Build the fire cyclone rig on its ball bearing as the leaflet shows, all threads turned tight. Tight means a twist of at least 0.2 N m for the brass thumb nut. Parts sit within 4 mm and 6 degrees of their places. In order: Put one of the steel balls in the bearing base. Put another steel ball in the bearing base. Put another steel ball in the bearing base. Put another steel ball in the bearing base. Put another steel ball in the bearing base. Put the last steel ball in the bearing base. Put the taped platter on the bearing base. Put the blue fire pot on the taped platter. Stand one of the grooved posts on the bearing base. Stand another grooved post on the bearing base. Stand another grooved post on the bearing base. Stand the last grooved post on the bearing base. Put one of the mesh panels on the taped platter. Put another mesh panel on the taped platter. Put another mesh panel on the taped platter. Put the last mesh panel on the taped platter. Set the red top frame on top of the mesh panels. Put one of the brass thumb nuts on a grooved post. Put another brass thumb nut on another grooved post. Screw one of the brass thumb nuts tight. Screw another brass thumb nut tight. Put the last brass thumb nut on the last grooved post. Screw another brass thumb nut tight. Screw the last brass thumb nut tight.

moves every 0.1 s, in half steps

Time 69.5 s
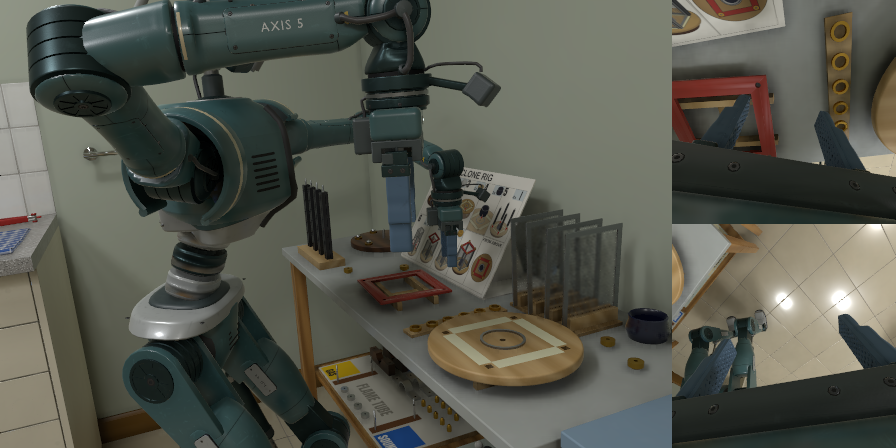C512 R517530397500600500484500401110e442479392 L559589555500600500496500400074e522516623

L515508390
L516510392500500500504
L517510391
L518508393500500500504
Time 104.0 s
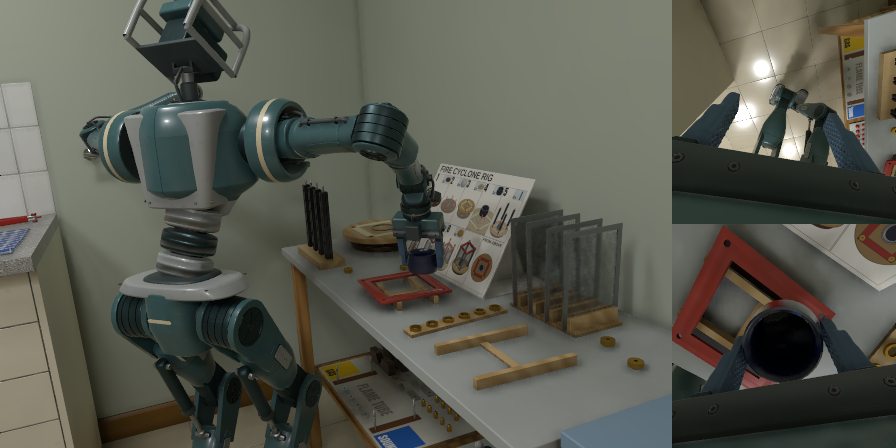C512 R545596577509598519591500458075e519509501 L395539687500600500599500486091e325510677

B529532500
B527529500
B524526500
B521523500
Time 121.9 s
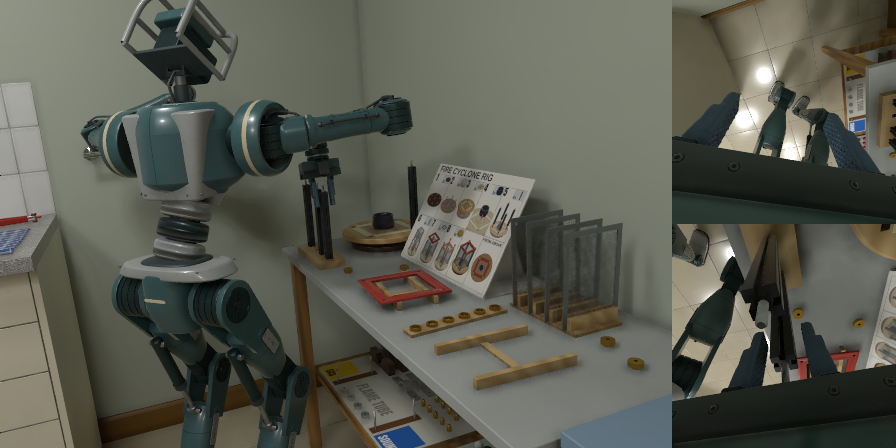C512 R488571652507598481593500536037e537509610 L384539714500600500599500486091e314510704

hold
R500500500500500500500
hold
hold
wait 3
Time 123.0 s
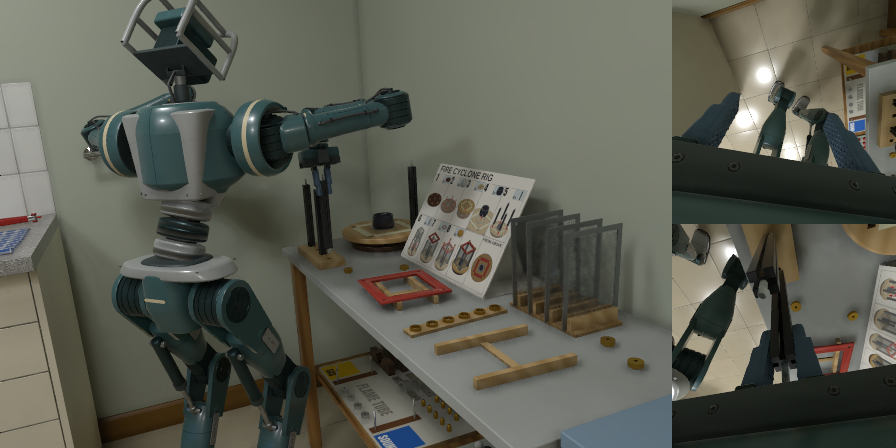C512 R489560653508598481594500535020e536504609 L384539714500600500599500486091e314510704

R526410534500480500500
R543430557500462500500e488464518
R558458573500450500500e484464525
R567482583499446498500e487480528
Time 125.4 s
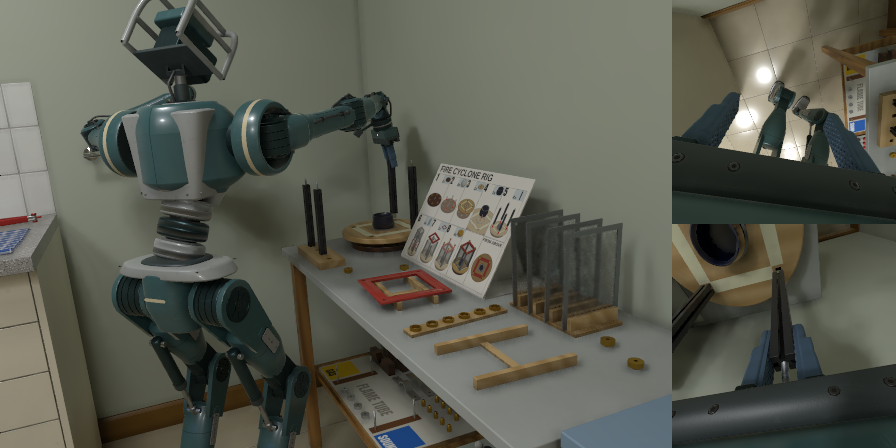C512 R545557726520598507465501594020e511507651 L384539714500600500599500486091e314510704

hold
R498502499
R498506499
R499510498
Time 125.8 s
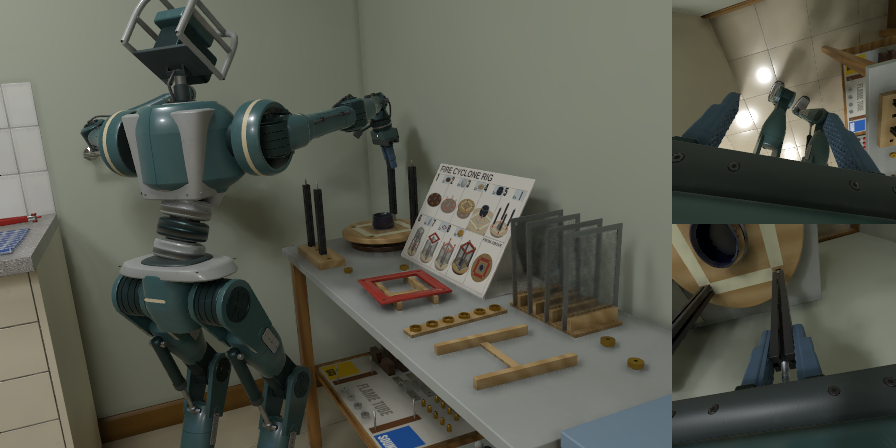C512 R545558726520598507465501594020e511507651 L384539714500600500599500486091e313510704

R500510500
R500510500
R498510501
R500510500
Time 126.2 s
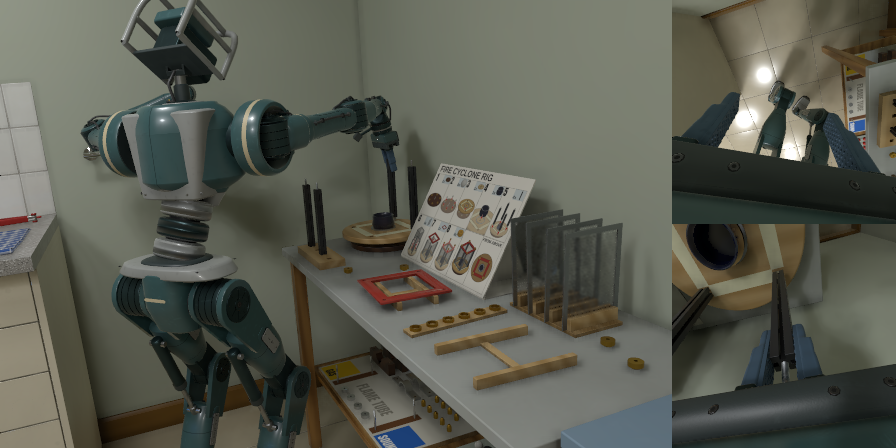C512 R545561726520598507465501594020e512509651 L384539714500600500599500486091e313510704

R500508500
R500508500
R500510500
R500508500
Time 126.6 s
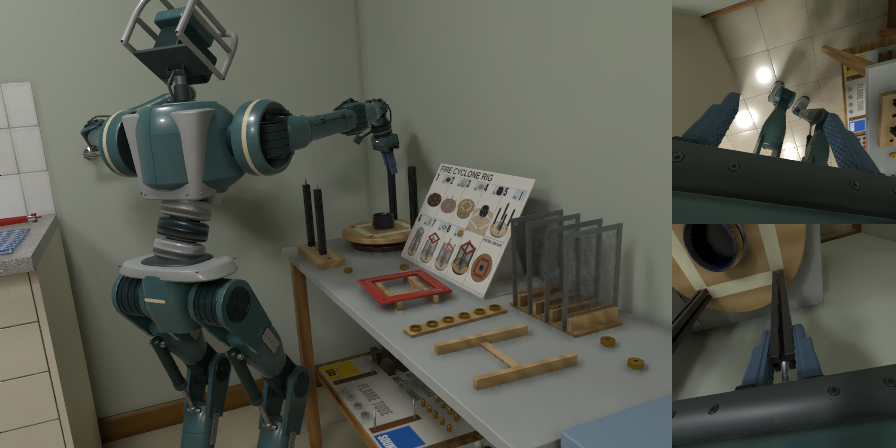C512 R545563726520598507465501594020e512510650 L384539714500600500599500486091e314510704

hold
hold
R500500500500500500514
hold
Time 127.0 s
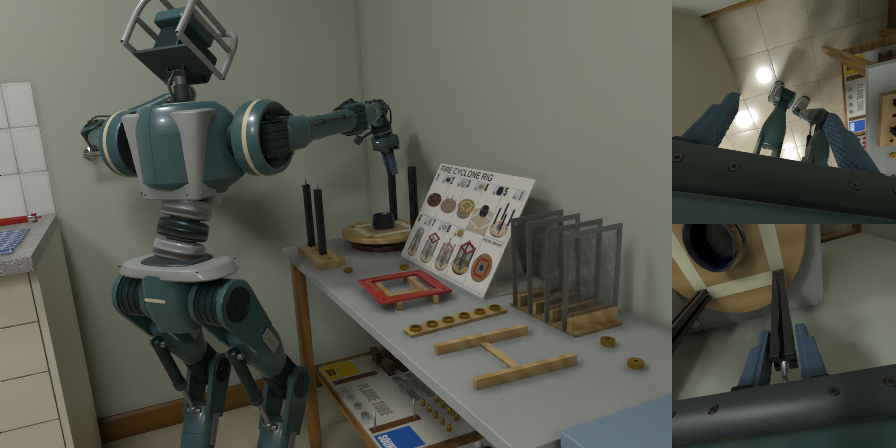C512 R545563726520598507465501594029e512510651 L384539714500600500599500486091e314510704

hold
hold
R500500500
R500482500
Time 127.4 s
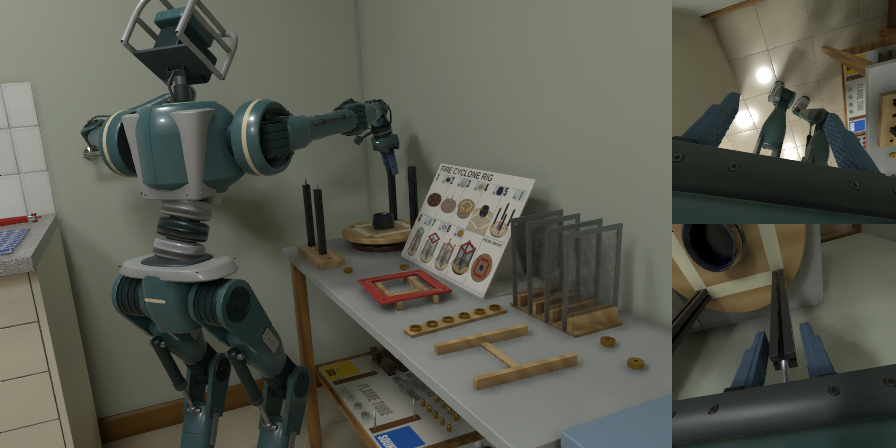C512 R545563726520598507465501594034e512510651 L384539714500600500599500486091e314510704

R500458500
R498430501
R498408499
R488406493501500502500
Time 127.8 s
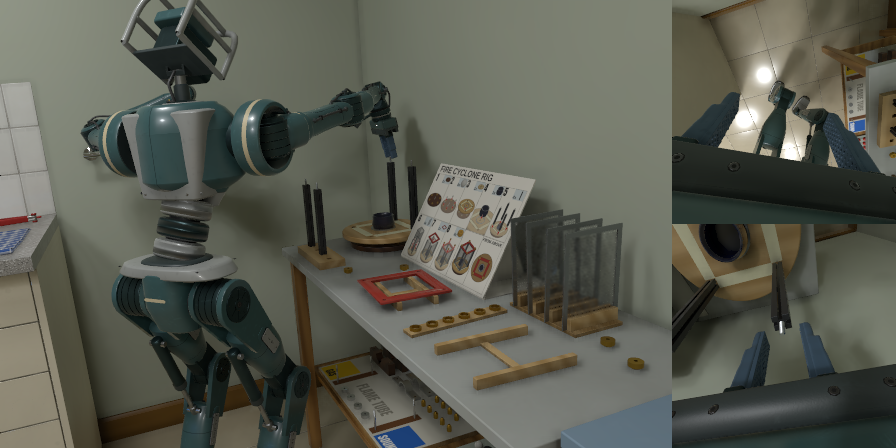C512 R544547726520598507465501594034e509504652 L384539714500600500599500486091e314510704

R473418487
R454450477499500504500e532470464
R435486468497500505500e545482452
R423508461495500505500e544494450
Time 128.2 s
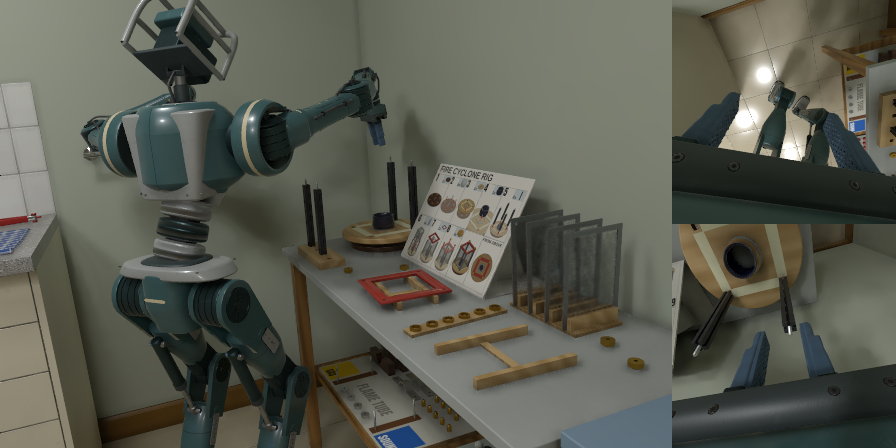C512 R533538721518598506465500594034e515497645 L384539714500600500599500486091e314510704

R413514458496500507500
R407514455496500509500
R402514455496500509500
R402514455496500509500
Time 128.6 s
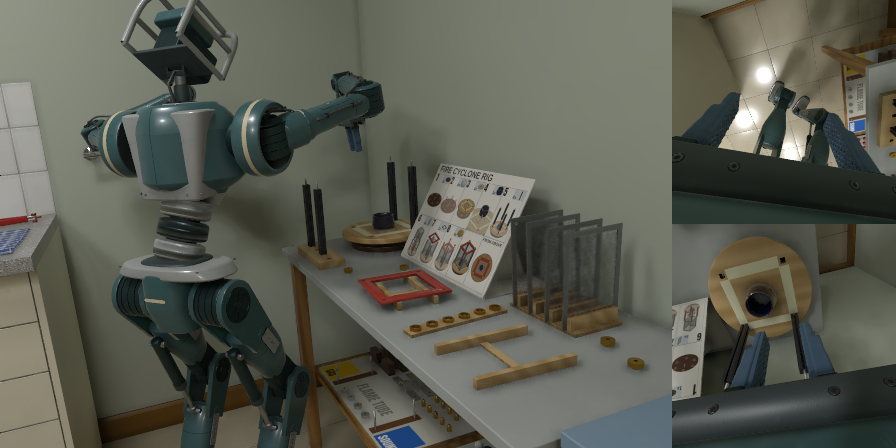C512 R513540711512599504465500594034e522498637 L384539714500600500599500486091e314510704

R402514455496500509500e512502484
R404514454496500509500e507500490
R402514455496500509500e503504497
R403514457496500509503e499502502
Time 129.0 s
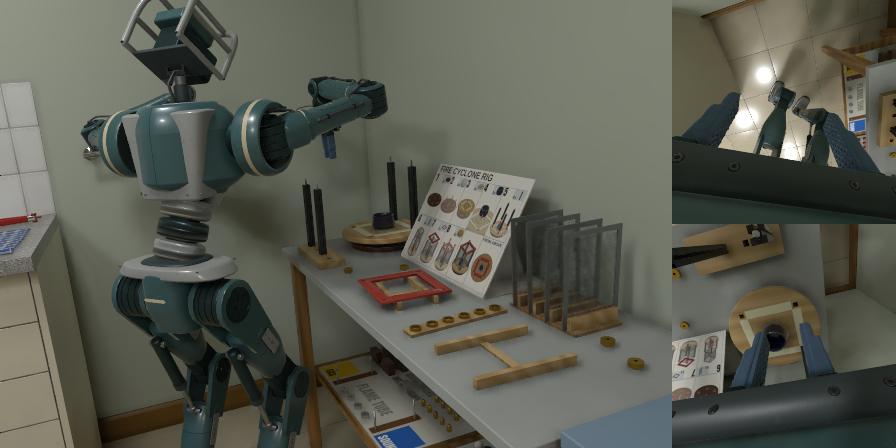C512 R492543701506600502464500593035e524498634 L384539714500600500599500486091e314510704

R403514457496500509500
R410516459496500509500
R431524469
R455532479497500505500
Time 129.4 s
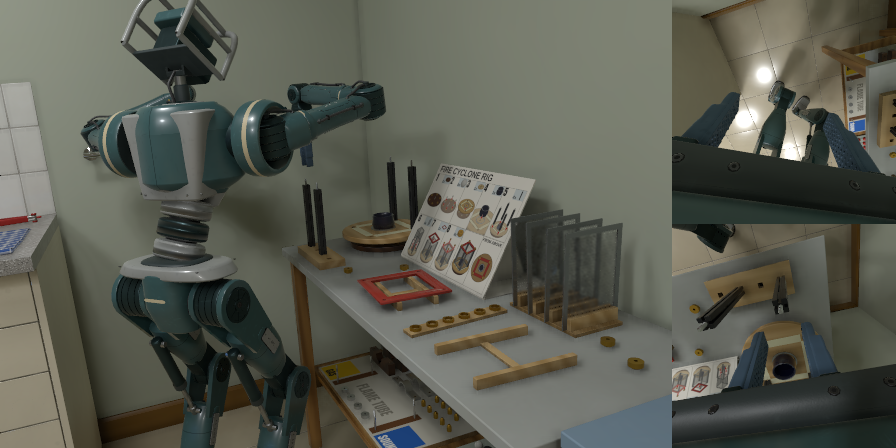C512 R475547693502600501465500593037e523499636 L384539714500600500599500486091e314510704

R478538489
R495534497
R500520500
hold
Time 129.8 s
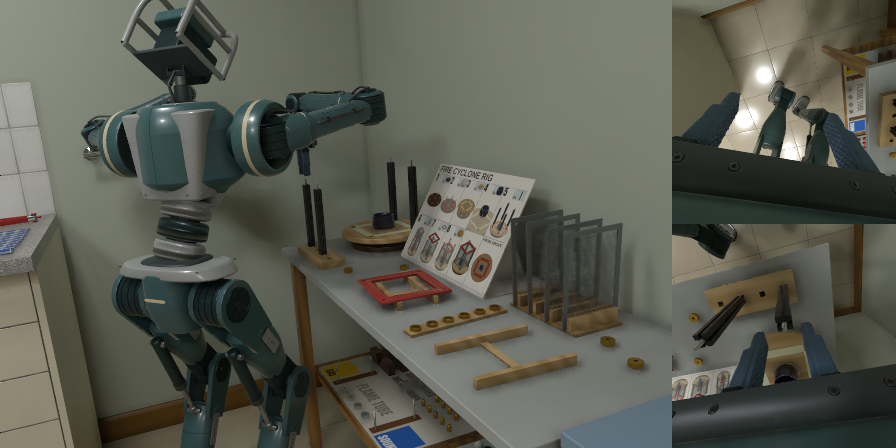C512 R473553692500600500465500594037e524503637 L384539714500600500599500486091e314510704

hold
R501516502
R501534502
R500546500
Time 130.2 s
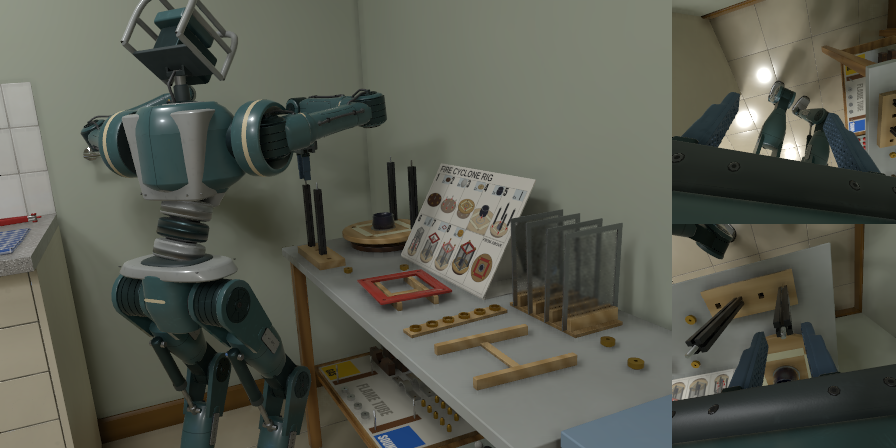C512 R473558693500600500464500593037e524505637 L384539714500600500599500486091e314510704

R501550502e504518499
R501552502e501516502
R500552500
R500544500
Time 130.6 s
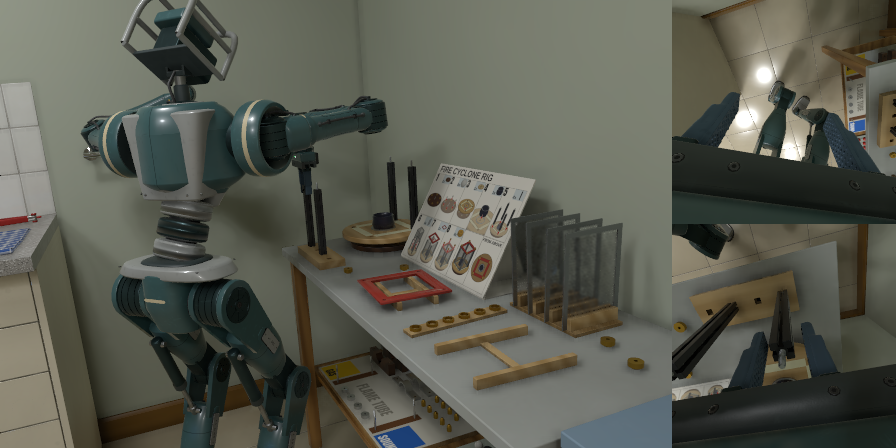C512 R473569693500600500464500593037e524509637 L384539714500600500599500486091e314510704

R500534500
R500518500
R500506500
hold
R500500500500500500463
